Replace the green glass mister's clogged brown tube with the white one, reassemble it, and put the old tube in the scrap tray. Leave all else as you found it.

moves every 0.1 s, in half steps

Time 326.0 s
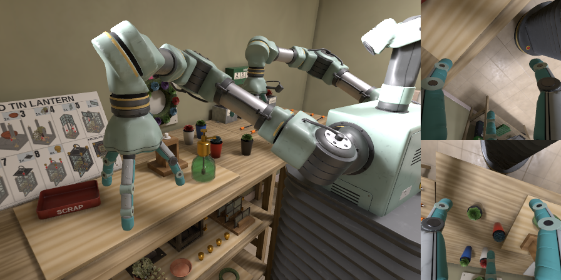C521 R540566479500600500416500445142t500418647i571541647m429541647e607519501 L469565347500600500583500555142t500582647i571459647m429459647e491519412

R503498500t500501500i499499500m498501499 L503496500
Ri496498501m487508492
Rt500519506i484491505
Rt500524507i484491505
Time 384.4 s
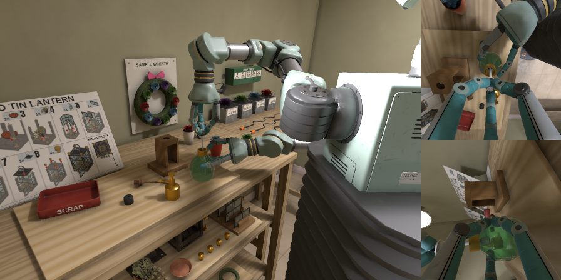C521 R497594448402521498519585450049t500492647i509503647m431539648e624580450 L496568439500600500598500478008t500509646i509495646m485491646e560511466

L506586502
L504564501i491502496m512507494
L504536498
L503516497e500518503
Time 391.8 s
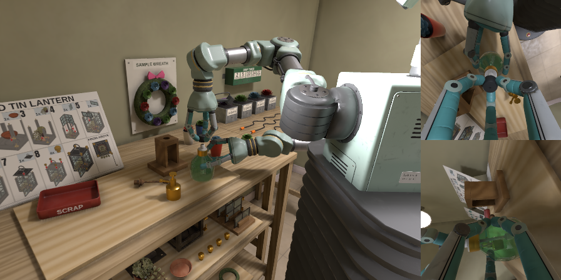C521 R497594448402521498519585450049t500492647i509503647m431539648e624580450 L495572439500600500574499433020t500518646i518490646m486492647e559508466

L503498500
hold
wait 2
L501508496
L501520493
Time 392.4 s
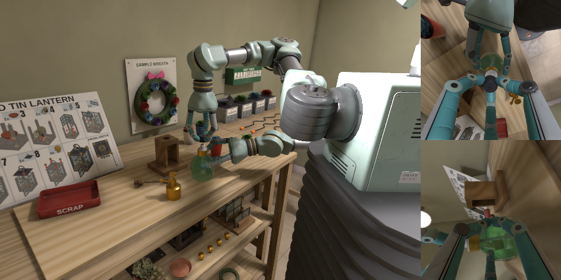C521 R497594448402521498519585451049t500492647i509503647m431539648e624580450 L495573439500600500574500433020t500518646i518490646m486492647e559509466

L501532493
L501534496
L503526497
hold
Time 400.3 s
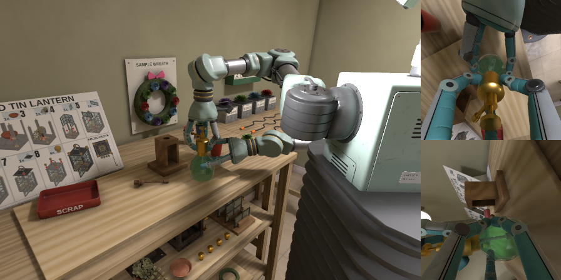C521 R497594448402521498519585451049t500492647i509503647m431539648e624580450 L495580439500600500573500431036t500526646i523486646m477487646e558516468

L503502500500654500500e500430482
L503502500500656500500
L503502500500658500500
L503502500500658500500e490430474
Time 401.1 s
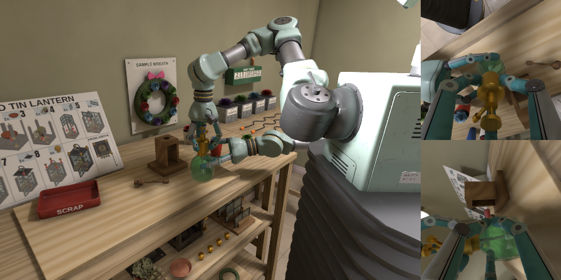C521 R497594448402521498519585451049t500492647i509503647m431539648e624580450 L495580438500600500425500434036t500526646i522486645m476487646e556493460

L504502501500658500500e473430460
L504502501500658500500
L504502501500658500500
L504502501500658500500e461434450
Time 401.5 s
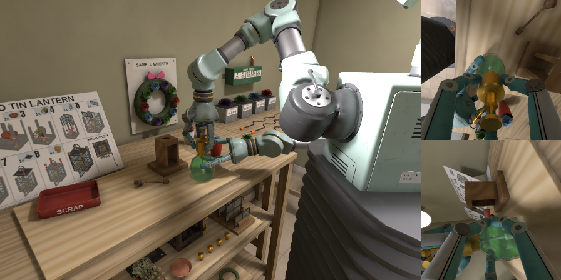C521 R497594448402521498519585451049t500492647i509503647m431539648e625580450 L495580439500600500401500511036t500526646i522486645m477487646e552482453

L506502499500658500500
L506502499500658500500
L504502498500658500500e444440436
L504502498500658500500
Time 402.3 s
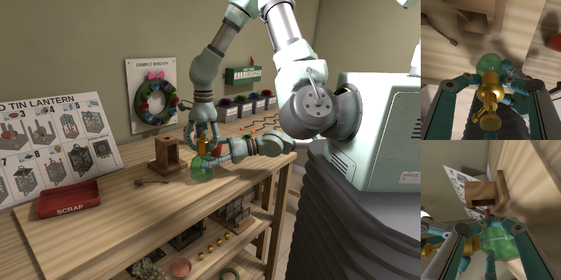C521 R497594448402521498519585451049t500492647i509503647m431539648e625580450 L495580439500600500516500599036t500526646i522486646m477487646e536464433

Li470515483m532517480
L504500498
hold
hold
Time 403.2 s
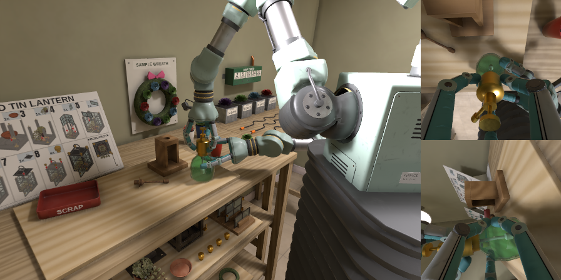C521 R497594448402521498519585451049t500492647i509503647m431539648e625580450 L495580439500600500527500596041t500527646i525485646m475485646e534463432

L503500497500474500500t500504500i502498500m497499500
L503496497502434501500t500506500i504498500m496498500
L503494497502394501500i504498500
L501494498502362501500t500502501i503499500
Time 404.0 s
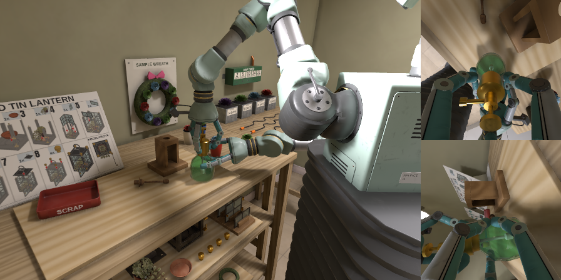C521 R497594448402521498519585451049t500492647i509503647m431539648e625580450 L495580439500600499425501566052t500534647i530482646m470483647e547475447

L501496498502338501500
L501496498502338501500
L501496498500338500500
L501496498500338500500e529580547
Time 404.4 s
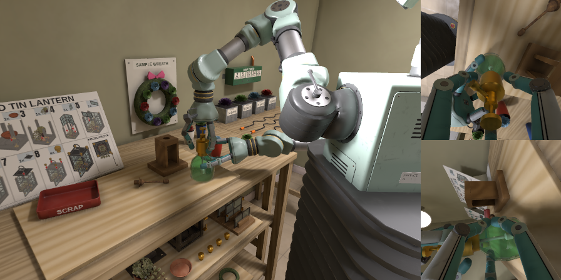C521 R497594448402521498519585451049t500492647i509503647m431539648e625580450 L495580439500600500401500485053t500534647i530482646m470483647e554486456

L501496498500338500500
L501498498500338500500
L501498498500338500500e513578534
L501498498500338500500
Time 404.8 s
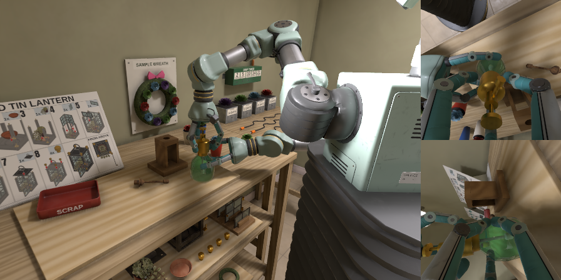C521 R497594448402521498519585451049t500492647i509503647m431539648e625580450 L495580439500600500448500415053t500534647i530482646m470483647e557498462

L501496496500338500500
L501498496500338500500
L501498498502336501500e505580522
L501498498502336501500
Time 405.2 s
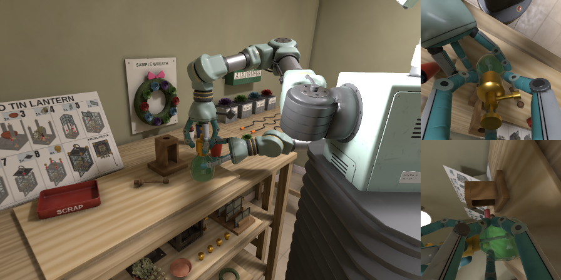C521 R497594448402521498519585451049t500492647i509503647m431539648e625580450 L495580439500600500532500405053t500534647i530482646m470483647e558511467

L501496498502336501500
L503496497500338500500
L503498497500338500500e491580511
L501498498500338500500
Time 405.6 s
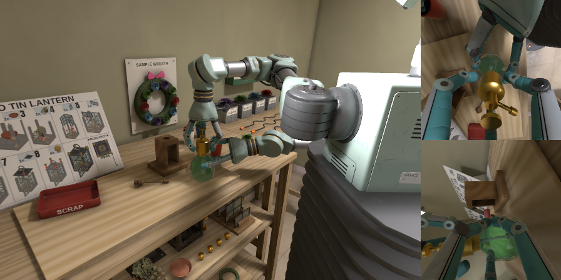C521 R497594448402521498519585451049t500492647i509503647m431539648e625580450 L495580439500600500593500464053t500534647i530482646m470483647e558523469

L501498498502338501500
L501498498502338501500e486574504
L501498498502344501500
L501496498502386501500
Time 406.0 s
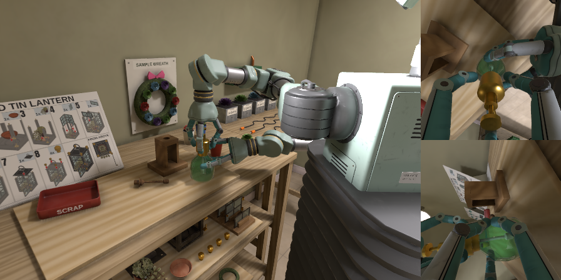C521 R497594448402521498519585451049t500492647i509503647m431539648e625580450 L495580439500600500588500548053t500534647i530482646m470483647e556534470

L501496498500432500500
hold
L503498497
hold
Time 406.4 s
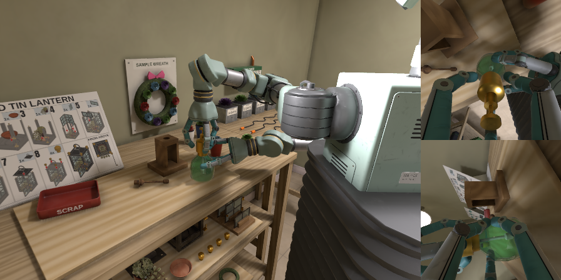C521 R497594448402521498519585451049t500492647i509503647m431539648e625580450 L495580439500600500570500572053t500534647i530482646m470483647e555538470

hold
L503498497500498500500t500496500i497502500m503502500
Lt500495500m504502500
L501496498500496500500t500495500i497502500m504502500
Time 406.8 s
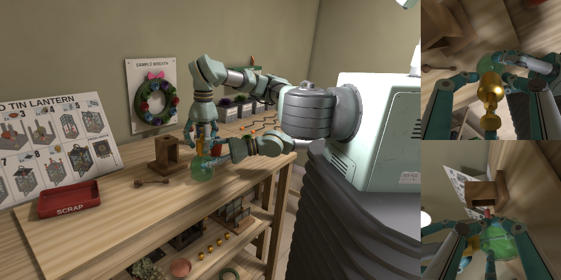C521 R497594448402521498519585451049t500492647i509503647m431539648e625580450 L495580439500600500569500573046t500530647i528484646m473484647e555538470

Lt500495500i497502500m504502500
Lt500495500i497502500m504503500
Lt500499500i497502501m504503500
Li497502501m499500500
L501498498502508501500t500498499i500501500m501501499
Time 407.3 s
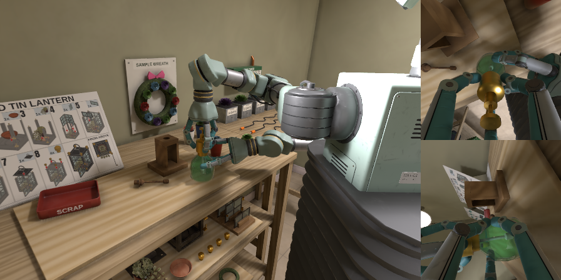C521 R497594448402521498519585451049t500492647i509503647m431539648e624580450 L495580439500600500568500573041t500528647i524486647m475485647e555538470

L501498498502550501500t500488496i489506495m514508494
L503498497500596500500t500480492i479512489m524514488
L503498497500634500500t500480492i478512489m525514488e513438497
L503496497500652500500
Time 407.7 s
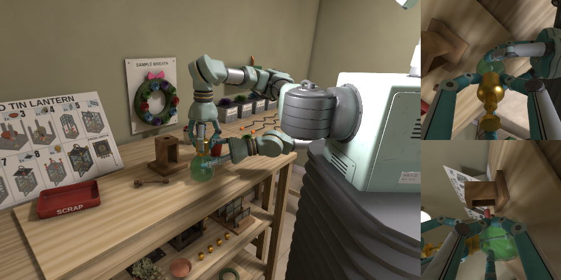C521 R497594448402521498519585450049t500492647i509503647m431539648e624580450 L495580439500600500595500533037t500526647i523487646m477486646e556533470

L501496498500660500500t500481492m523514488
L501496498500662500500t500479491i476513487m526516486
L501496498500664500500t500476489i473515484m529517483e509424489
L501496498500664500500t500474487i470516482m532519480
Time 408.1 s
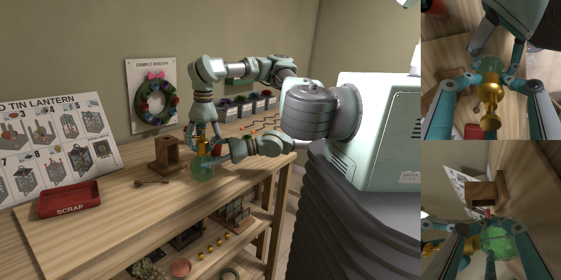C521 R496594448402521498519585450049t500492647i509503647m431539648e624580450 L495580439500600500586500449036t500526646i523487646m477486646e558521469

L501496498502664501500
L501496498502664501500e500424482
L501496498500662500500
L503496500500662500500e496424476
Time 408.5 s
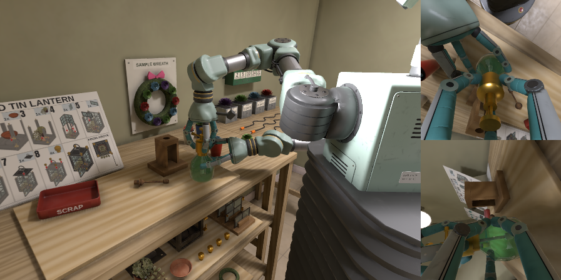C521 R496594448402521498519585450049t500492647i509503647m431539648e624580450 L495581438500600500515500401036t500525646i523487646m477486646e558509466

L503498500500662500500
L503496500500664500500e490424471
L503496500500664500500
L503498500500664500500
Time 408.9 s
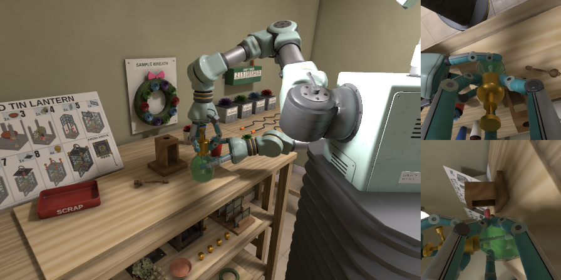C521 R497594448402521498519585450049t500492647i509503647m431539648e624580450 L495581439500600500434500425036t500525646i523487646m476486646e557497462

L503498500500664500500e478426461
L503498500500664500500
L504498498500664500500
L504498498500662500500
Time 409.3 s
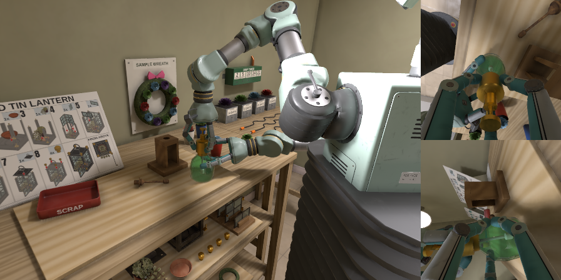C521 R497594448402521498519585450049t500491647i509503647m431539648e625580450 L495581439500600500400500503036t500525646i523487646m477486646e553485455

L504498498501662498500e458428447
L504498498501662498500
L504498498500664500500
L504498498500664500500e442434432
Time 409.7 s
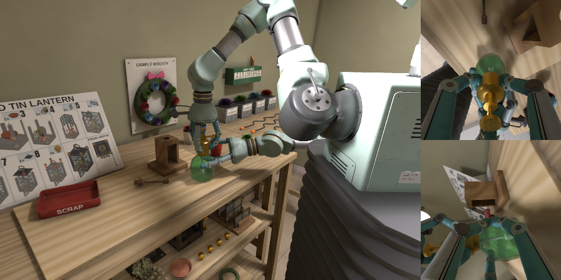C521 R497594448402521498519585451049t500491647i509503647m431539648e625580450 L495581439500600500438500579036t500525646i523487646m477486646e546474447

L504496498500664500500
L504496498500656500500
L504496498500616500500
hold
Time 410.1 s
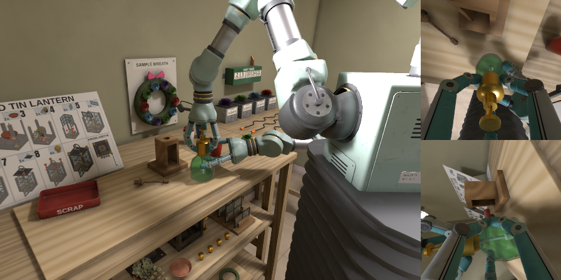C521 R497594448402521498519585451049t500492647i509503647m431539648e625580450 L495581439500600500510500599036t500525646i523487646m477486646e537465435

Lt500477489i473514484m529518483
Lt500482492i478511489m523515488
Lt500481492i477512488m524516487
Lt500478490i474514485m527517484
Lt500482492i479511489m523514488
L503496497500498500500t500494498i492504497m508505497
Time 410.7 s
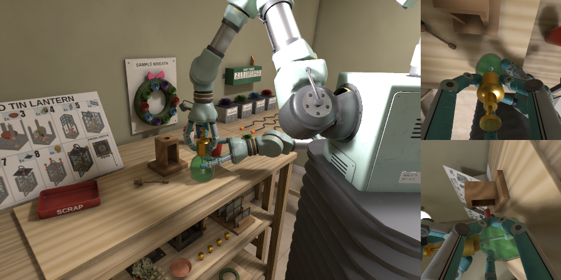C521 R497594448402521498519585450049t500492647i509503647m430539648e625580450 L495581439500600500517500598036t500526646i523487646m476486646e535464434

L503496497500496500500t500501500i501500500m499500500
Lt500502500i501499500m498499500
L504498498500496500500t500503500i502498500m497499500
L503498500500490500500t500504500i503498500m497498500
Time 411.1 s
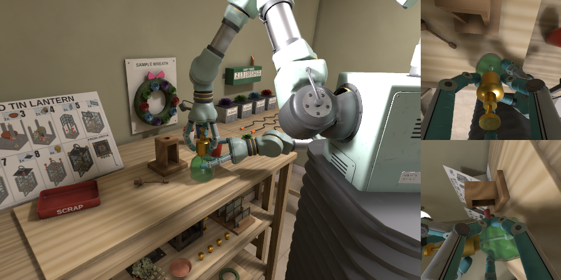C521 R497594448402521498519585451049t500492647i509503647m430539648e625580450 L495581439500600500516500599042t500529647i526485646m474485647e536464434

L501498498500476500500t500506500i505497500m496498500
L501498498500438500500
L503496497502398501500i502499500
L501496498502368501500
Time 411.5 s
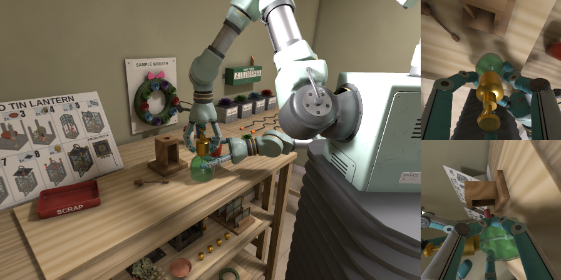C521 R497594448402521498519585451049t500492647i509503647m430539648e625580450 L495581439500600500489500599052t500534647i530483646m470483647e539466438

L501496498502352501500
L501498498500346500500
L501498498500344500500
L501498498500344500500e545574562
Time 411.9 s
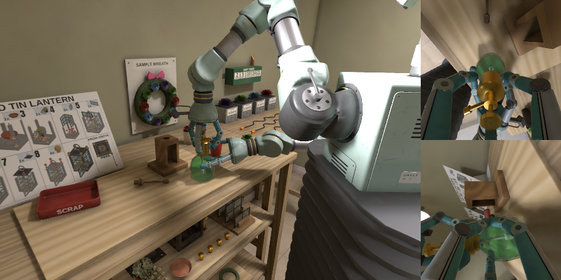C521 R497594448402521498519585451049t500492647i509503647m430539648e624580450 L495581438500600500420500561053t500534647i530483646m470483647e548476449

L501496498502346501500
L501496498502346501500
L501496498500344500500
L501498498500344500500e526576544
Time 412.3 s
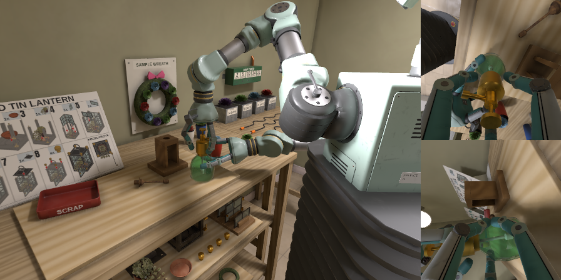C521 R497594448402521498519585450049t500492647i509503647m430539648e624580450 L495581438500600500400500492053t500534647i530483646m470483647e554487457

L503498500500344500500
L501498498500344500500
L503498497500344500500
L501498498500344500500e510576529
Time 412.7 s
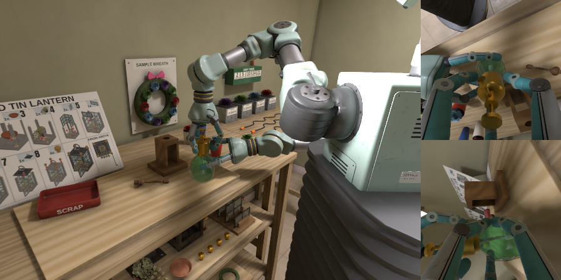C521 R497594448402521498519585451049t500492647i509503647m430539648e624580450 L495581439500600500448500414053t500534647i530483646m470483647e557499463

L501496498500344500500
L501496498500344500500
L501496498502344501500e506576521
L501498498502344501500
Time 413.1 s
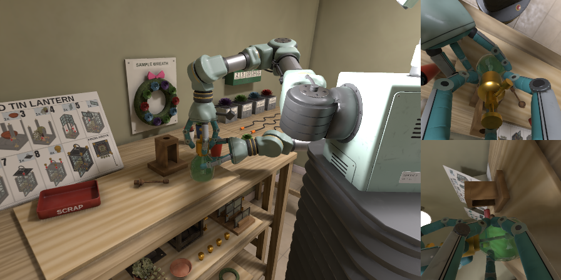C521 R497594448402521498519585450049t500492647i509503647m430539648e624580450 L495581439500600500529500404053t500534647i530483646m470483647e558511467

L503498497502344501500
L503498497500344500500e500578516
L503498497500344500500
L501498498500344500500
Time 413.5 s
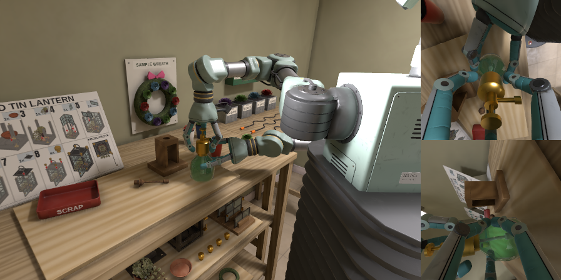C521 R497594448402521498519585451049t500492647i509503647m430539648e624580450 L495581439500600500591500458053t500534647i530483646m470483647e558522469

L501498498502344501500e488574506
L501498498502344501500
L501496498502350501500
L501498498502390501500
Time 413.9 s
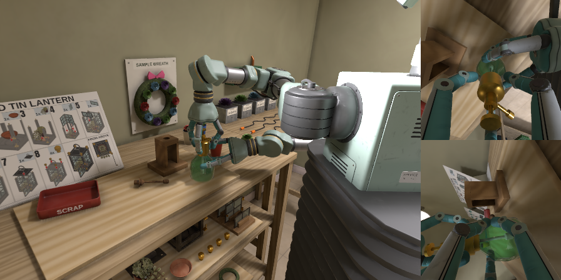C521 R497594448402521498519585451049t500492647i509503647m430539648e624580450 L495581439500600500592500539053t500534647i530483646m470483647e557534470

L501498498501436498500
hold
L503496497
L503496497500498500500
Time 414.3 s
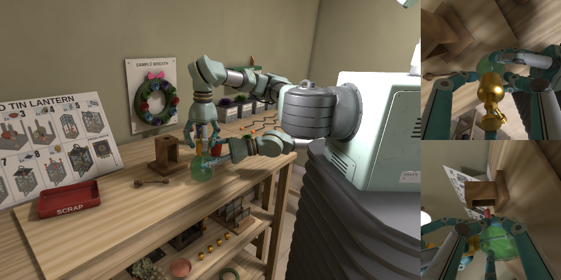C521 R497594448402521498519585450049t500492647i509503647m430539648e624580450 L495581439500600500578500563053t500534647i530483646m470483647e555537470

hold
Lt500496500i497502500m504502500
L501498498500498500500t500495500i496502500
L501498498500496500500t500495500i496502500m504503500
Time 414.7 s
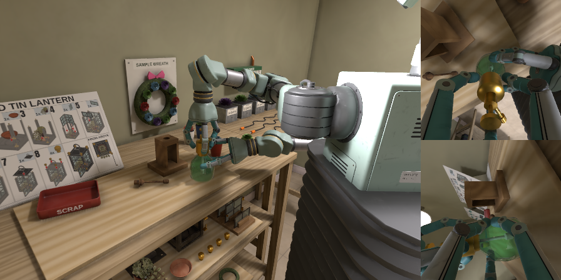C521 R497594448402521498519585450049t500492647i509503647m430539648e624580450 L495581439500600500577500564045t500530647i527484646m473484647e555537470

Lt500495500i496502500m504503500
L503496497t500495500i496502500m504503500
Lt500495500i496502500m500500499
Lt500498499i499501500m502501499
Lt500489496i488507495m514508494
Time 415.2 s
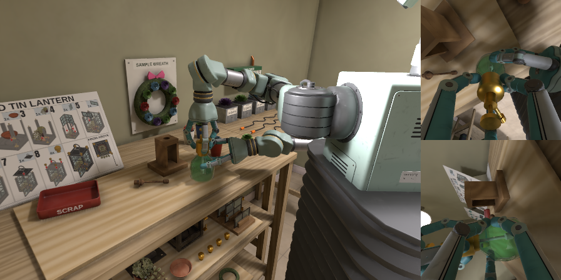C521 R497594448402521498519585450049t500492647i509503647m430539648e624580450 L495581439500600500576500565041t500527647i525486647m474485647e555537470

L501498498500508500500t500482492i478513489m524514489
L501498498500548500500t500481492i477513488m524514488
L501496498500594500500i478513489e513458500
L501496498502632501500i479513489m522514489
